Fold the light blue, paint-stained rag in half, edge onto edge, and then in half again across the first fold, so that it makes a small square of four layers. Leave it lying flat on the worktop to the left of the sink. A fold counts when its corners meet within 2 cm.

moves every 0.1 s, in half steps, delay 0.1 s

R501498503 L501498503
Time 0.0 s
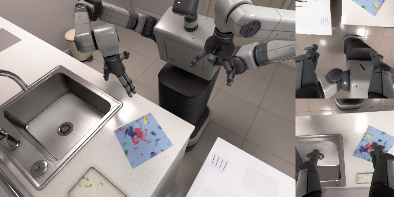C553 R464646379500600500581500441126t500425646i512574647m488574647e428602465 L554620369500600500419500559126t500575645i512426647m488426647e646586373

hold
L503496499499498502500
L506494494501496503500
L512492489501492506500
L516490482500488507500e517510503
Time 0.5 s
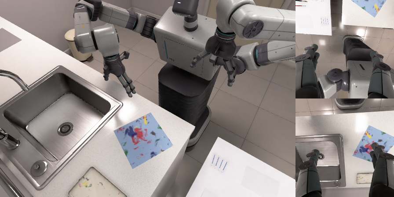C553 R464646379500600500581500441126t500425646i512574647m488574647e428602465 L555620368498600501417498556126t500575645i512426647m488426647e647588373

L519488477502486508500e521512508
L524486473503484511500e526518507
L529488466503482514500e530526505
L533488462503480514500e533530504
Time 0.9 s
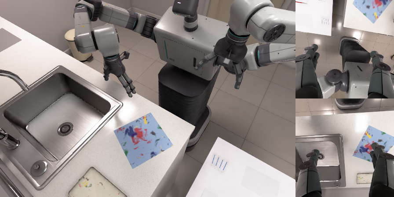C553 R464646379500600500581500441126t500425646i512574647m488574647e428602465 L560617361490599502412490546126t500575645i512426647m488426647e654592375

L536490461505478515500e534534502
L539492456507476519500e537540502
L543494454509474520500e539546501
L543498454510474518500e535552496
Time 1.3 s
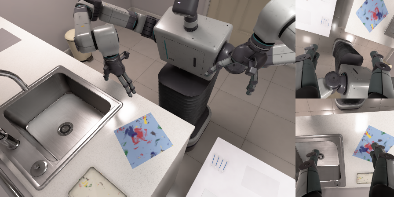C553 R464646379500600500581500441126t500425646i512574647m488574647e428602465 L568616352476597504408476530126t500575645i512426647m488426647e662601375

L543504451512474519500e532558494
L538512451513476520500e530562490
L535516451517478522500e526566488
L530520453518480521500e521570482
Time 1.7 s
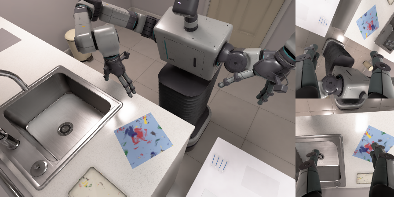C553 R464646379500600500581500441126t500425646i512574647m488574647e428602465 L576619341461591509409460510126t500575645i512426647m488426647e669616373

L522528454519482519500e510572476
L509534456522484518500e502570471
L497538460521488516500e495568466
L484540466522492514500e487564461
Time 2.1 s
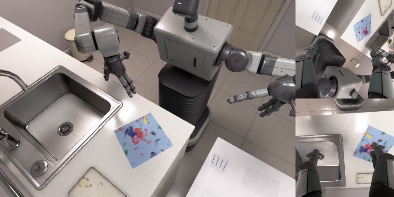C553 R464646379500600500581500441126t500425646i512574647m488574647e428602465 L578626331447583517415448493126t500575645i512426647m488426647e670631367

L470542469521494511500e476564452
L457544475521496508500e464564444
L442542483520500506500e454564438
L429540489518504502500e442552435
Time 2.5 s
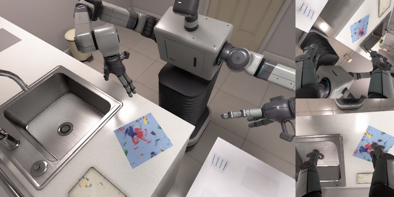C553 R464646379500600500581500441126t500425646i512574647m488574647e428602466 L569635325441576528419444482126t500575645i512426647m488426647e664644357

L419530497513506499500e435536438
L410528505512506496500e428522438
L405528509511506490500e424508440
L407530512509504486500e423496447
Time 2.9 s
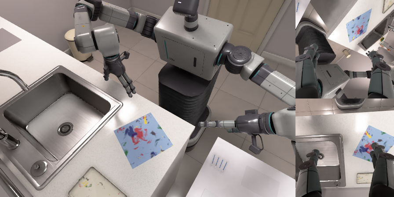C553 R464646379500600500581500441126t500425646i512574647m488574647e428602465 L551642325445574538417449480126t500575645i512426647m488426647e650648345

L406530514506502483500e424486452
L410526519501502479500e422474458
L415526522498502477500e422468463
L422522522493500477500e428460471
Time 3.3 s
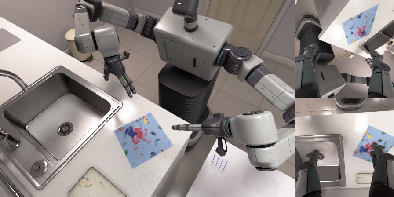C553 R464646379500600500581500441126t500425646i512574647m488574647e428602466 L532648328457581541410462481126t500575645i512426647m488426647e635643336

L430526522492498476500e429452477
L439520518487496475500e432448483
L447520514485496474500e435444490
L454516509483494475500e441444496
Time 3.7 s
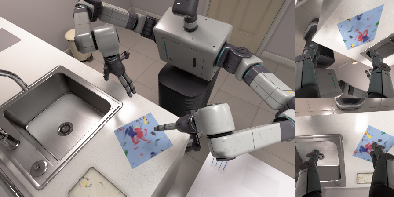C553 R464646379500600500581500441126t500425646i512574647m488574647e428602465 L519654331473590534404478482126t500575645i512426647m488426647e621633333

L466514502481492478500e450442501
L473512497479492480500e453442503
L478510493479490480500e457446508
L483506489481490481500e458448511
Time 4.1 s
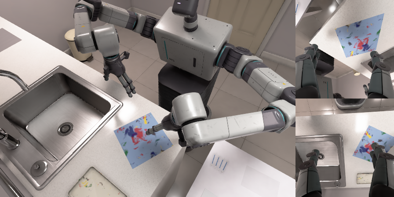C553 R464646379500600500581500441126t500425646i512574647m488574647e428602465 L513658330486597520403490478126t500575645i512426647m488426647e612621334

L489502488480490483500e465450514
L494498487481490486500e468458513
L498498485483492489500e475466513
L500496486485492490500e476472511
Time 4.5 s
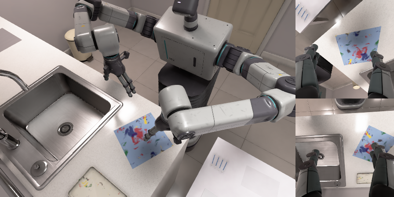C553 R464646379500600500581500441126t500425646i512574647m488574647e428602466 L511658326496600506404498472126t500575645i512426647m488426647e607611337

L501496487486492491500e479476511
L502492489490494494500e482478510
L503496495493496496500e487488506
L502494497495498497500
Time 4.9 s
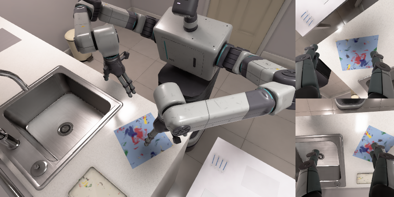C553 R464646379500600500581500441126t500425646i512574647m488574647e428602465 L512658323501600499405500468126t500575645i512426647m488426647e604606339

hold
hold
L501498503
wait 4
L502494504
hold
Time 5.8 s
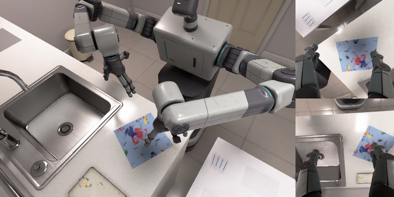C553 R464646379500600500581500441126t500425646i512574647m488574647e428602465 L512658323502600498405501468126t500575645i512426647m488426647e604606339

hold
hold
R506504494500492500500t500504500i500496500m500496500 L497502501t500496500i500504500m500504500
R511514486500482500500t500509500i500491500m500491500 L491508499t500490500i500510500m500510500
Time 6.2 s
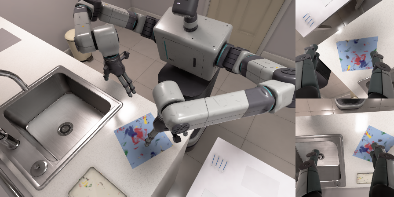C553 R464646379500600500581500442126t500425646i512574647m488574647e428602465 L512657323502600498405501468126t500575645i512426647m488426647e604606339

R515524476500472500500t500512500i500489500m500489500 L486514496t500488500i500512500m500512500
R517528473500466500500t500510500i500489500m500489500 L484518492t500490500i500511500m500511500
R518530471500464500500t500508500i500489500m500489500 L484518492t500492500i500511500m500511500
R519528474500464500500t500506500i500489500m500489500 L485516493t500494500i500511500m500511500
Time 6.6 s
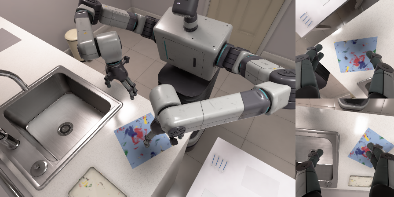C553 R467652374500600501592500460106t500438646i512561647m488561647e429605458 L509661321502600498405501468105t500562646i512440647m488440647e601607339

R517526477500464500500t500506500i500489500m500489500 L486516496t500494500i500511500m500511500
R516526479500464500500t500506500i500489500m500489500 L486516496t500494500i500511500m500511500
R516526479500464500500t500507500i500489500m500489500 L486514496t500493500i500511500m500511500
R514528478500464500500t500507500i500489500m500489500 L486516496t500492500i500511500m500511500
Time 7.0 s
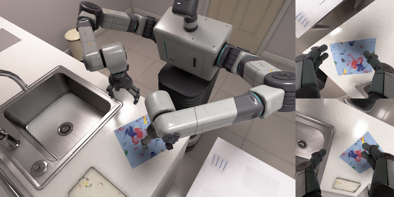C553 R470658368500600501599500485085t500445646i512547647m488547647e430608452 L505665320502600498405501468085t500555646i512453647m488453647e597609338

R513526480500464500500t500508500i500489500m500489500 L489516495t500492500i500512500m500512500
R512526484500464500500t500509500i500489500m500489500 L490514496t500491500i500511500m500511500
R512524484500464500500t500509500i500495500m500495500 L490512496t500491500i500505500m500505500
R511524486500464500500t500509499i500495499m500495499e508510479 L489514498t500491500i500504500m500504500
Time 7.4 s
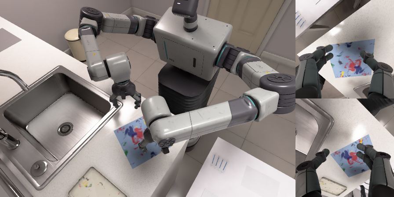C553 R473664364500600502599500511063t500455646i512535647m488535647e432612447 L503669318502600498405501468062t500545646i512466647m488466647e595610337

R510524488500464500500t500509499e509512478 L490514496t500490500
R510522488500464500500t500502499i500496499m500496499 L492512497t500497499i500505499m500505499
R507524488500466500500t500512498i500489498m500489498 L494512498t500487497i500512497m500512497
R506522490500466500500t500504500i500500501m500500501 L493512500t500497500i500501500m500501500e488504500
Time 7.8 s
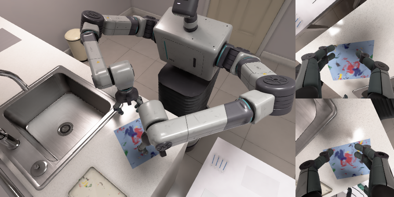C553 R475670361499600502593500537051t500463645i512531646m488531646e433614444 L501672317502600498405501468050t500536646i512469646m488469646e593612337

R506522494500464500500t500509499i500495500m500495500 L494512501t500490498i500505499m500505499e488504500
R506520494500464500500t500499501i500505501m500505501 L496510500t500502501i500494501m500494501e488504500
R505516496500472500500 L497510501
R502510497500480500500 L499506502
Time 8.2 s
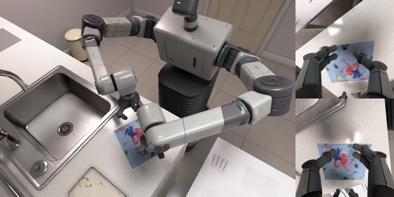C553 R476675359499600502581500559042t500469645i512528646m488528646e433616441 L500675317501600498405501468040t500529645i512472646m488472646e591612337

R502504501500488500500
hold
L501496503
hold
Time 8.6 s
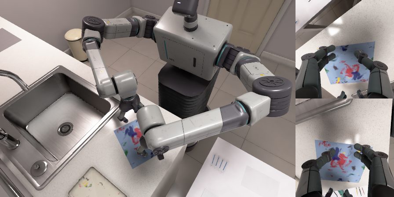C553 R476676358499600502576500565047t500468645i512531646m488531646e433617441 L500676317502600498405501468046t500532645i512469646m488469646e591612337

hold
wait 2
R500496504
hold
hold
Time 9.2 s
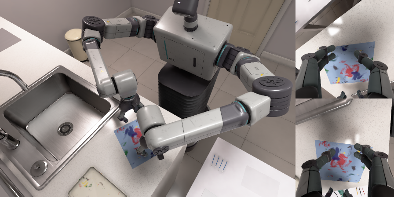C553 R476676358499600502576500565047t500468645i512531646m488531646e433617441 L499676317502600498405501468046t500532645i512469646m488469646e591612337

R501496503
hold
R502504501 L500504500
R500520500 L500520500
R500532500 L500530500
R499532502 L500530500
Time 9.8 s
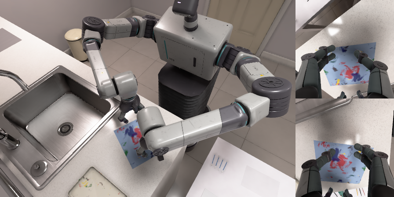C553 R476680358499600502576499565047t500468645i512531646m488531646e433619440 L499680316502600498405501468046t500532645i512469646m488469646e591614336

R499528502 L500526500499498502500
R499526502 L501524503
R501518503 L501516503
L502506501
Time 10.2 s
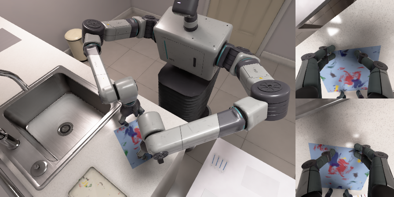C553 R476685358499600502576500565047t500468645i512531646m488531646e432621440 L499685316501600497406500467046t500532645i512469646m488469646e591616335

hold
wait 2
Rt500505500i500495500m500495500 L501498503500502500500t500495500i500504500m500504500
R499498502500498500500 L501500503500504500500
R499498502500496500500t500505500 L501500503500504500500t500495500i500504500
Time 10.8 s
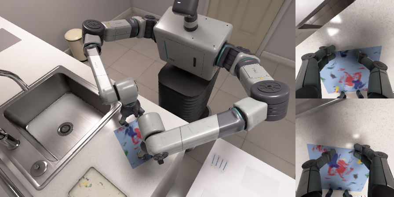C553 R476685358499600502576499565041t500471645i512528646m488528646e432621440 L499685316501600498405500468041t500529645i512471646m488471646e591616335

R501498503500494500500t500505500i500495500m500495500 L501500503500504500500t500495500i500504500m500504500
R501498503500494500500t500505500i500495500m500495500 L499500502500506500500t500495500i500504500m500504500
R501498503500494500500t500505500 L500500500500506500500t500495500i500504500
R499498502500494500500t500505500i500495500m500496500 L502500501500506500500t500495500i500504500m500504500
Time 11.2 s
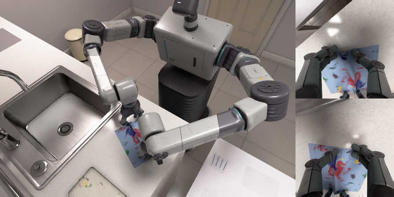C553 R476685358499600502573499568030t500476645i512523646m488523646e432621440 L499685316501600498404500472032t500524645i512475646m488475646e591616335

R499498502500494500500t500505500i500495500m500496500 L503498502500506500500t500496500i500504500
R502498501500494500500t500505500m500496500 L501498503500508500500t500496500i500504500m500504500
R502498501500492500500t500505500i500495500m500496500 L501498503498508499500t500496500i500504500
R501498503500490500500t500504500i500495500m500496500 L501498503499508497500t500496500i500504500m500504500
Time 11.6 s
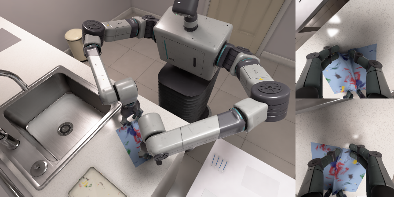C553 R476685358499600502570499572019t500482645i512518646m488519646e432622440 L499685316500600498403500477023t500519645i512480646m488479646e591617335

R499498502500490500500t500504500m500496500 L501498503501510498500t500496500i500504500
R499498502500488500500t500504500i500495500m500496500 L501500503500512500500t500496501i500504501m500503501
R501498503500488500500t500504500i500495500m500496500 L501500503500512500500t500496501i500504501m500503501
R501498503500486500500t500504500i500495500m500496500 L501498503500514500500t500496500i500505500m500504500
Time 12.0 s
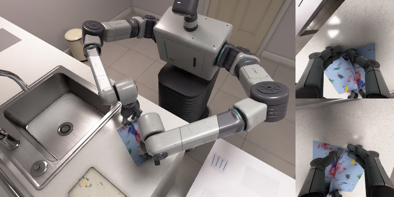C553 R476685358499600502564499577010t500487645i512513647m488514646e432622440 L499685316501600498401500484014t500514646i512484647m488482647e591617335

R499498502500484500500t500504500i500495500m500496500 L499500502501516498500t500495500i500506500m500505500
R499498502500480500500t500504500i500495500m500496500 L499500502501520498500t500495500i500506500m500505500
R499498502500478500500t500504500i500495500m500496500 L501500503500524500500t500495500i500505500m500505500
R500498500501472498500t500504500i500495500m500496500 L501500503500528500500t500495500i500506500m500505500
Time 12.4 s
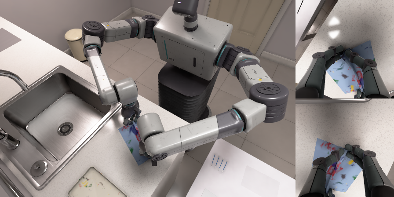C553 R475685358498600502552499585000t500492645i512507647m488510646e432623440 L499685316501600498400501498002t500508645i512490647m488487647e591618335

R500498500501470498500t500504500i500495500m500496500 L501500503498530499500t500496500i500506499m500505500
R502498501498466499500t500504500i500495500m500496500 L499500502498534499500t500496500i500506499m500505500
R501498503498468499500t500504500m500496500 L499500502500532500500t500496500i500506499m500505500
R501498503500480500500t500504500i500496499m500496500 L501500503501520498500i500505500m500505500
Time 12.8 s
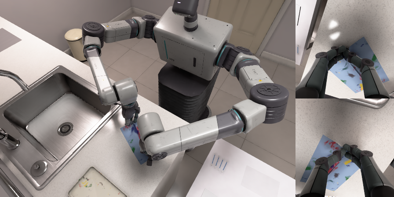C553 R475685357499600502531499595000t500495646i512504648m488506647e432624440 L498685316500600498402501521000t500504646i512495647m488492647e591619334

R499500502m500495500 L501500503m500505500
Rt500502499i500497499m500497500 Lm500506499
Rt500506497i500493497m500496498 Lt500498499m500505499
Rt500510495i500490496m500494496 Lt500494497i500506497m500505497
Rt500513494i500488495m500492496 Lt500489495i500509496m500508496
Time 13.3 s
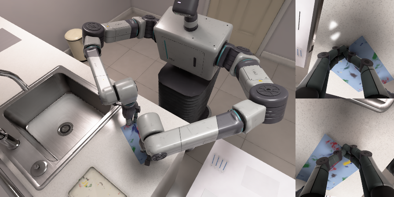C553 R475685357499600502528499596000t500496646i512503647m488503646e432624439 L499685316501600498403502524000t500505646i512496648m488494648e591619334

Lt500487493i500511494m500510495
Lt500487494i500511495
hold
hold
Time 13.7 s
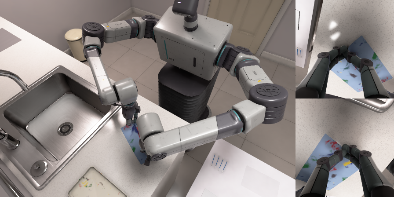C553 R475685357499600502528498596000t500497645i512502647m488503646e432624439 L498685316501600498403502524000t500503646i512498647m488494647e590619334

hold
R500490500 L501492503e495494504
R501482498 L500484504
R503474499 L500474504
R502472504 L501472506
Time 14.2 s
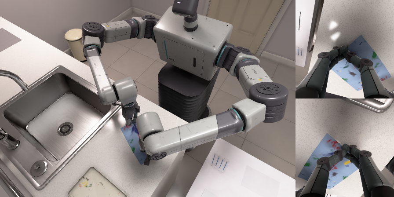C553 R475683357499600502529499596000t500497645i512502648m488503646e432623439 L498683316501600498403502524000t500503646i512498647m488494647e590617335

R501476503 L501474503
R501482503 L501480503
R501488503t500498500i500502499m500501500
hold
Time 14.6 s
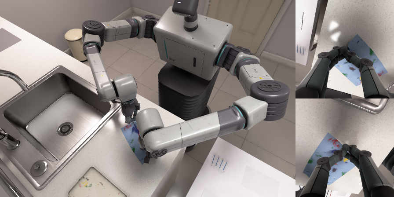C553 R475679357499600502529499596000t500497646i512503648m488503646e433621440 L498679316501600498403502524000t500503646i512498647m488494647e591616335

Rt500498500
Ri500500499
Rt500501499i500498499m500499499
hold
Rt500502499m500498499
Rt500502499i500498499m500498500
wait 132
R502498501500508500500
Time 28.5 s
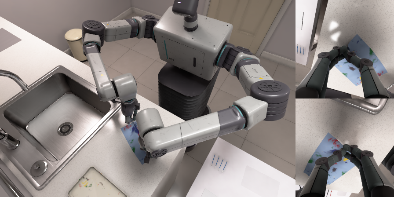C553 R475679357499600502529499596000t500495645i512504646m488504646e433621440 L498680316501600498403502524000t500503646i512498647m488494647e591616335

R504500500500518500500t500499500i500501500m500502500
R508502503500526500500t500490501i500510501m500510501
R508502503499530502500t500483500i500517500m500517500
R508502503499534502500t500483500i500517500m500517500
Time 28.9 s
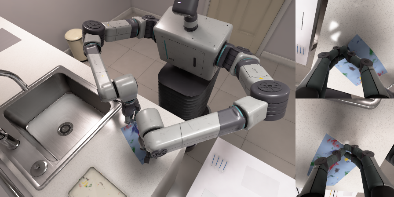C553 R477680357498600502544499590007t500488646i512511647m488511647e433621439 L498680316501600498403502524000t500503646i512498647m488494647e591616335

R508500503500534500500 L501496503
R508502503500534500500e507496493
R508502503499534502500
R508502503499528502500
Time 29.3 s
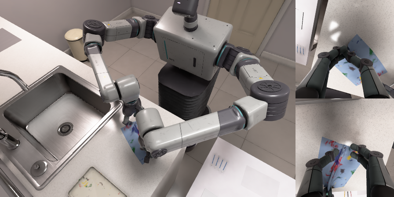C553 R478681357498600503565499576029t500477645i512522647m488522647e434620438 L498680316501600498403502524000t500503646i512498647m488494647e591616335

R506498502498518499500
R503498502498510499500
hold
hold
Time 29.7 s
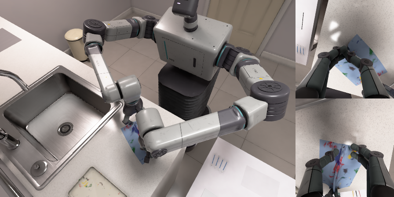C553 R479681357499600502572500570029t500477645i512523647m488522647e434620438 L498679316501600498403502524000t500503646i512498647m488494647e591616335

R500504504
R498512503
R498516503
R498514503502500501500
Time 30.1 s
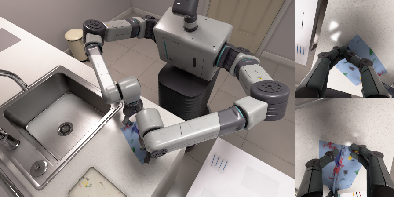C553 R479684357499600502572500570029t500477645i512523647m488523647e434621438 L498679316501600498403502524000t500503646i512498647m488494647e591616335

R501510503
R501508503
R501504503
hold
